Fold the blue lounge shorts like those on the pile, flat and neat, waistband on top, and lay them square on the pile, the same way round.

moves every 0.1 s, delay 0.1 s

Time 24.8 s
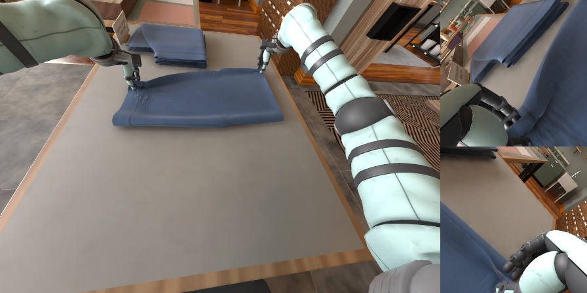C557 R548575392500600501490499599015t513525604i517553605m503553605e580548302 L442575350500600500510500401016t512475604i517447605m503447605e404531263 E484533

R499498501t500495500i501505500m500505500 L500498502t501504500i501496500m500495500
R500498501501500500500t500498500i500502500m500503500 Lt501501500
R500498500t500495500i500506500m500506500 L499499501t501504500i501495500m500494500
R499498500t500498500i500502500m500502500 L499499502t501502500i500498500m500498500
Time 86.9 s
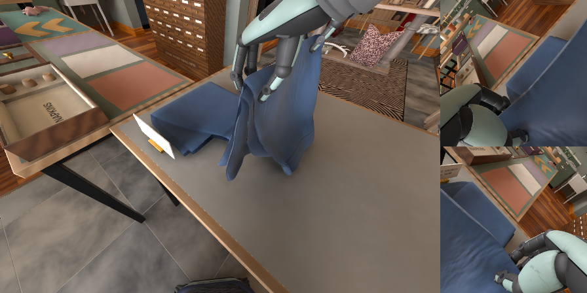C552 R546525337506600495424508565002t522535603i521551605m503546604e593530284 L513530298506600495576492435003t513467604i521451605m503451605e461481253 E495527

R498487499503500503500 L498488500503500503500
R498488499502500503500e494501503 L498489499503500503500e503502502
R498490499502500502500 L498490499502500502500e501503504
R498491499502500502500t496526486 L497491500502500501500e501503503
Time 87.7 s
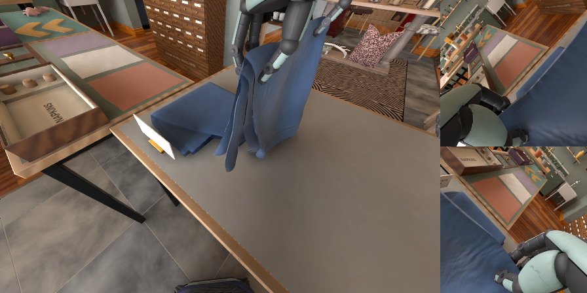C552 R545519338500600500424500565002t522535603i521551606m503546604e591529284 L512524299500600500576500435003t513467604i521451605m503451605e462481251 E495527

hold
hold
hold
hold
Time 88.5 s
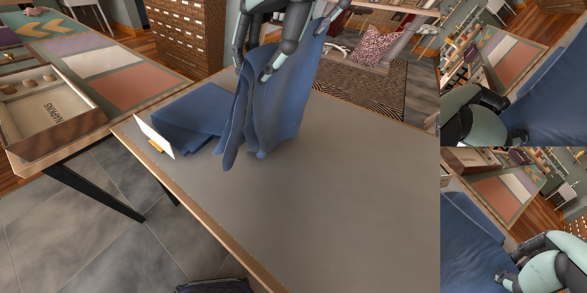C552 R545519338500600500424500565001t522535603i521551606m503546604e591529284 L512524299500600500576500435003t513467604i521451605m503451605e462481251 E495527

hold
hold
hold
hold
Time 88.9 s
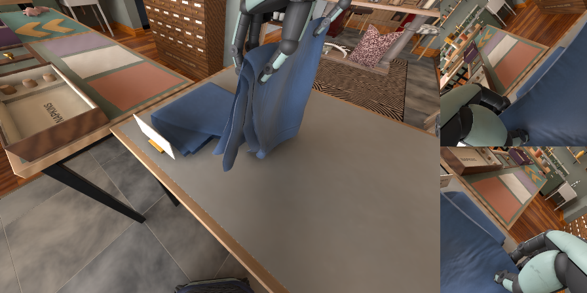C552 R545519338500600500424500565001t522535603i521551606m503546604e591529284 L512524299500600500576500435003t513467604i521451605m503451605e462481251 E495527

hold
hold
hold
hold
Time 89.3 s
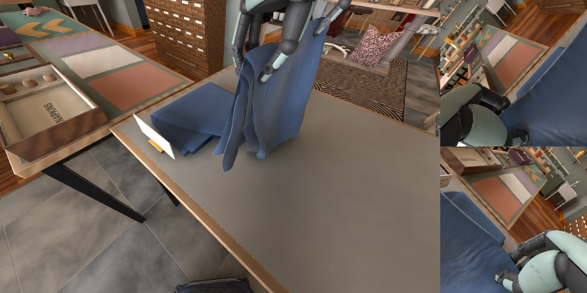C552 R545519338500600500424500565001t522535603i521551606m503546604e591529284 L512524299500600500576500435003t513467604i521451605m503451605e462481251 E495527

hold
hold
hold
hold
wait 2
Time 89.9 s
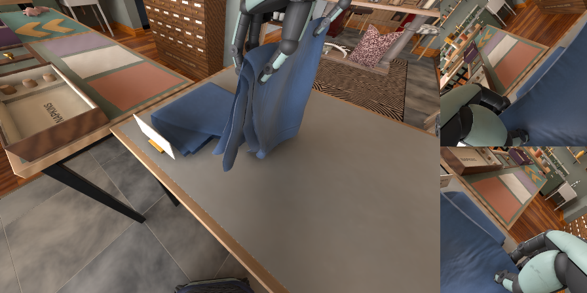C552 R545519338500600500424500565001t522535603i521551606m503546604e591529284 L512524299500600500576500435003t513467604i521451605m503451605e462481251 E495527

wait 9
R498496500 L497496500
R496495502 L496495502
R495495503501500500500m501492496 L495494503
R495495504 L494495504
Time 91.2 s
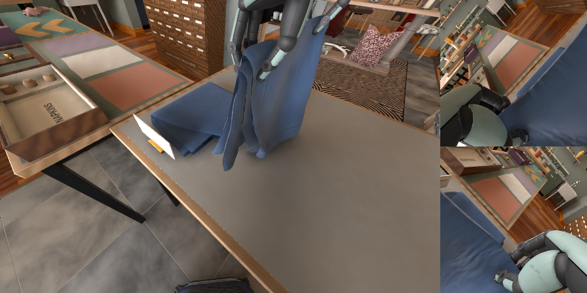C552 R545519339500600500424500565001t522535603i521551606m503547604e590528285 L512523300500600500576500435003t513467604i521451605m503451605e462481251 E495527

R494494504 L494495504499500500500
R493494504 L494495505
R492496505 L492496506
R491497506 L491497506
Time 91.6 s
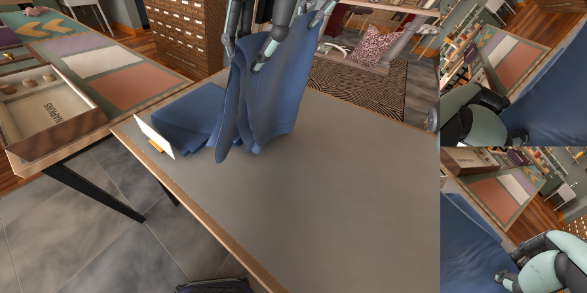C552 R542517341500600500424500565001t522535603i521551606m504546604e586527286 L510521303500600499576499435003t513467604i521451605m503451605e461481252 E495527

R490497507 L491497507
R490497507 L490497507
R490498507 L489498507
R490498508 L489499508
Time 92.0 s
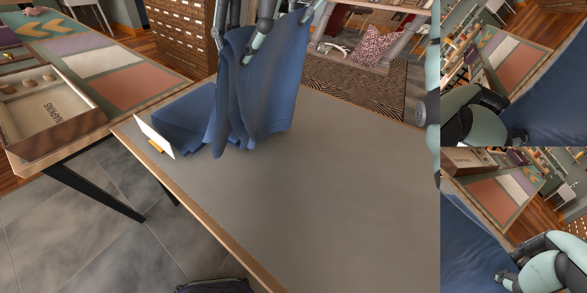C552 R539517345500600500424500565001t522535603i521551606m504546604e581525288 L506521306500600499576499435003t513467604i521451605m503451605e458482254 E495527

R489498508 L489499508
R489498507 L489499507
R490499506 L490499506
R492499504 L492498505
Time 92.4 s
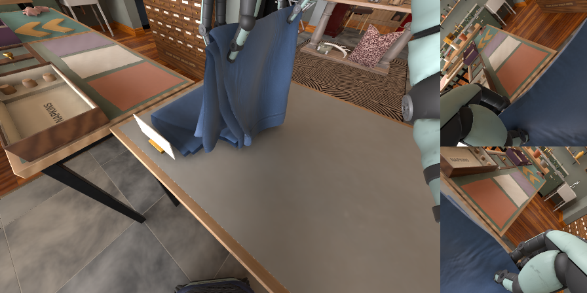C552 R534517349500600500424500565001t522535603i521551606m504546604e575524289 L501521310500600499576500435003t513467604i521451605m503451605e455483256 E495527

R495498501 L495498502
L498498500
hold
hold
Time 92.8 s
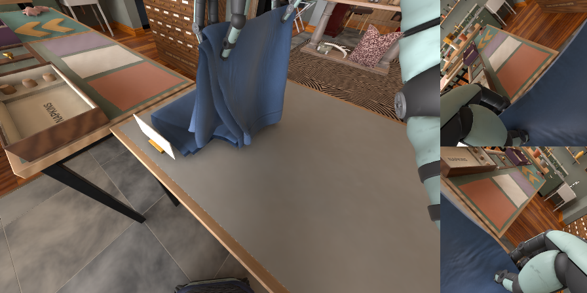C552 R532517351500600500424500565001t522535603i521551606m504546604e573523289 L499521312500600499576499435003t513467604i521451605m503451605e454483257 E495527

hold
hold
R499498498
hold
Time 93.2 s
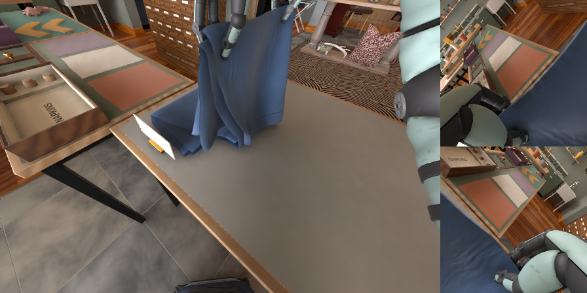C552 R532517351500600500424500565001t522535603i521551606m504546604e573523289 L499521312500600499576500435003t513467604i521451605m503451605e454483257 E495527

L499498498
hold
R499498498 L499499498
R499501498499500500500 L499502498
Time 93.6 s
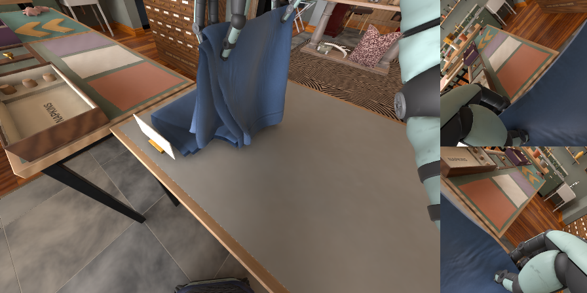C552 R532517351500600500424500565001t522535603i521551606m504546604e573523290 L499521312500600499576500435003t513467604i521451605m503451605e454483257 E495527

R499505498 L498505498500500499500
R498507498499500499500 L498506499500500498500
R498507498498500498500 L499507499499500498500
R498507498498500498500 L498507498499500498500
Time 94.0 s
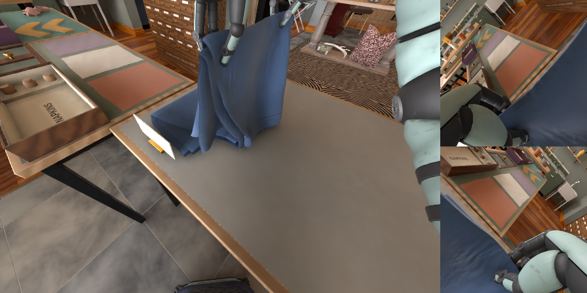C552 R532520351501600499424501565001t522535603i521551606m504546604e574525290 L499524312501600499576498435003t513467604i521451605m503451605e452484257 E495527

R499506498499500498500 L498507498499500498500
R499506498499500498500 L499507498498500498500
R499506498498500498500 L499506498
R499506497498500498500 L500506498499500498500
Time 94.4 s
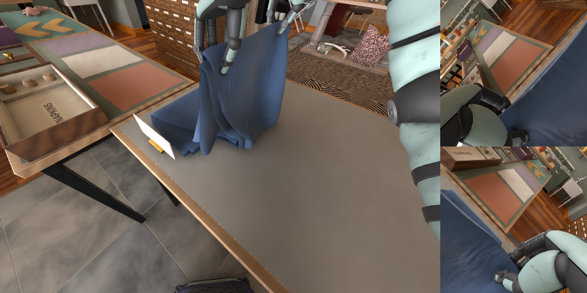C552 R532524351504600497424505565001t522535603i521551606m504546604e574527290 L499528312504600497576495435003t513467604i521451605m503451605e451485259 E495527

R500506496499500498500 L500505497498500498500
R502505495499500498500 L501504495498500498500
R503504494498500498500 L503504494499500498500
R505503492498500498500 L505504493499500498500
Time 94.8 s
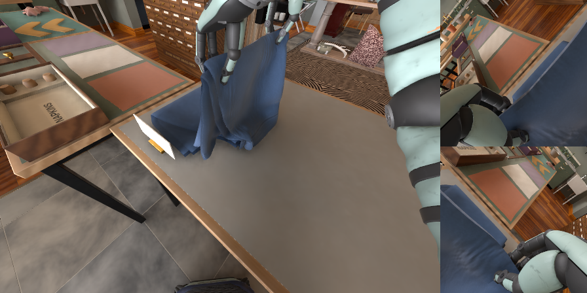C552 R533527350507600494424509565001t522535603i521551606m504546604e575528290 L500531311507600494576491435003t513467604i521451605m503451605e450486260 E495527

R506503491498500498500 L506503491498500497500
R507502491497500497500 L507502491498500497500
R507502490497500497500 L508502491498500497500
R509501488498500497500 L509501489497500497500
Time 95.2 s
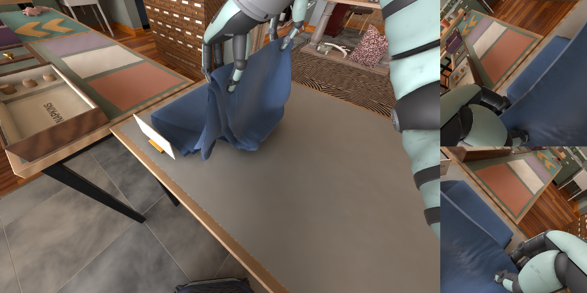C552 R535529347510599491425514564001t522535603i521551606m504546604e578529290 L503534308510599492575487436003t513467604i521451605m503451605e450486260 E495527

R511501487497500497500 L510501487497500497500
R512500487497500496500 L511501486497500496500
R511500487497500496500 L512500487497500496500
R509501488497500497500 L510501489497500497500
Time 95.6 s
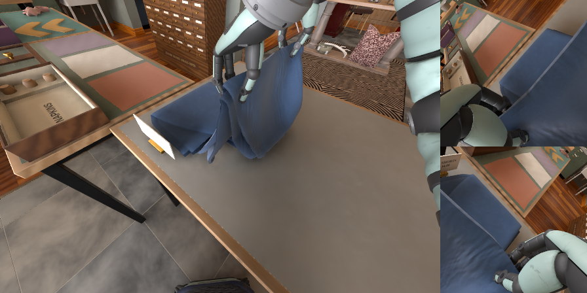C552 R541531342515598487425520564001t522535603i521551606m504546604e583529288 L508535303515598487575480436003t513467604i521451605m503451605e452486260 E495527

R509502490497500497500 L508502490498500497500
R508503492497500497500 L507504491498500497500i496520491
R506504492498500497500e503505500 L506505493498500497500
R505506493498500498500 L505506494498500497500
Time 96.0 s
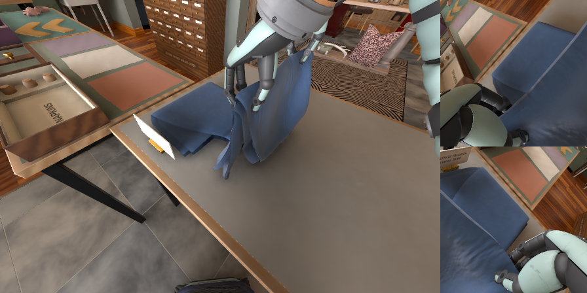C552 R545533338519597483426526563001t522535603i521551606m504546604e588528286 L513537299520597484574475437003t513467604i520451605m503451605e453486260 E495527

R505507494498500498500 L505506494498500498500i499521490m501509496
R504506494498500498500 L504506494498500498500
R504506494498500498500 L503507494498500498500
R503506495 L502506495499500498500t505472485
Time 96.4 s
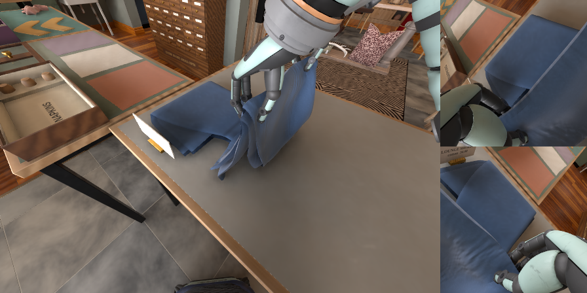C552 R548536335522595480427530562001t522535603i521551606m504546604e591530284 L515540296523595481573470438003t512467604i517451605m503451604e453487261 E495527

R501505497499500499500 L502505497499500498500
R500502498499500499500 L501502498
hold
hold
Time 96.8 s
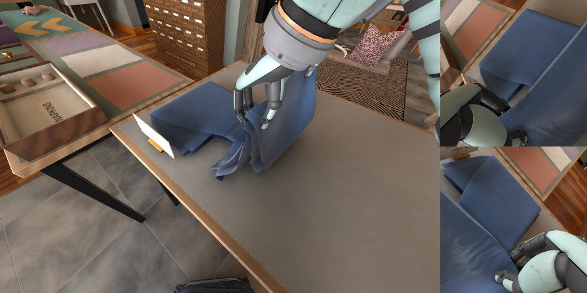C552 R549539334524595478428532561001t522535603i521551606m504546604e592531284 L517543295525595479572467439003t512467604i517451605m504451604e453488262 E495527

R499497498
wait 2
B503503500
B512511500
L497499500 B522522500
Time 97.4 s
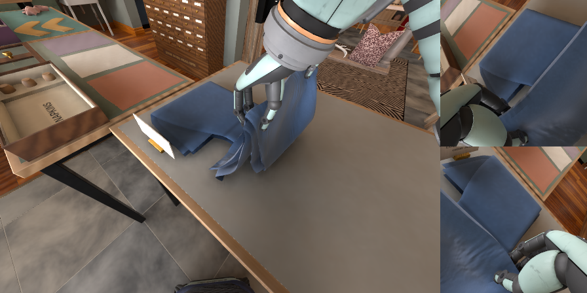C552 R549538334524595479428532561001t522535603i521551606m504546604e592531284 L517543295525595479572468438003t512467604i517451605m504451604e453488262 E495527

B531531500
B535535500
B533533500
B526525500
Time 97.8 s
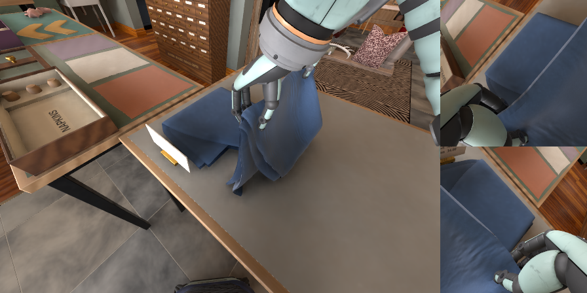C552 R548539335524595478428533561001t522535603i521551606m504546604e592531284 L516543296525594479572467439003t512467604i517451605m504451604e453488262 E495527

B516515500
hold
hold
hold
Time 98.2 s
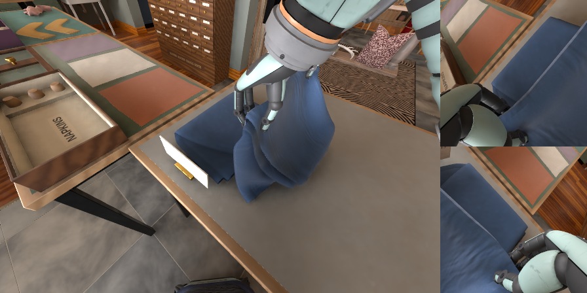C552 R549538334525594478428533561001t522535603i521551606m504546604e594530283 L517542295525594479572467439003t512467604i517451605m504451604e454487261 E495527

hold
hold
hold
hold
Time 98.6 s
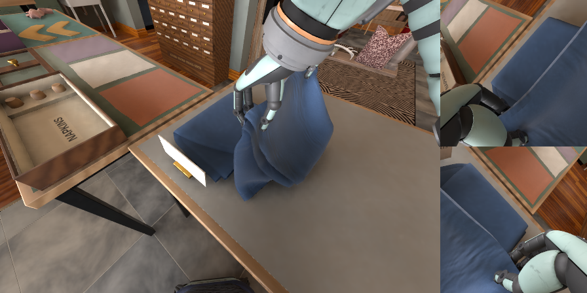C552 R549539334524595478428532561001t522535603i521551606m504546604e592531284 L517543295525595479572467439003t512467604i517451605m504451604e453488262 E495527

hold
hold
hold
hold
